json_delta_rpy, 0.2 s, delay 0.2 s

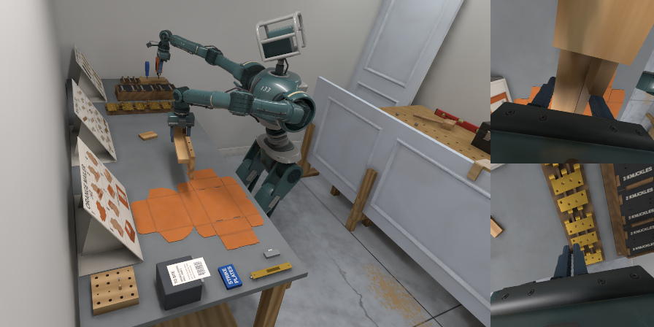R 410 -711 258, 17 -2 -99, -10 -99 1, 6. L 489 10 178, 0 -1 -100, -99 16 0, 58. Base. Camera 888 1288 889, -43 -74 -52, -89 43 14

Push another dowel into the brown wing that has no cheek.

{"right": {"grip": 0.00}, "left": {"grip": 0.16}, "base": {"forward": 0.4, "left": -3.6, "turn_left": -0.4}}
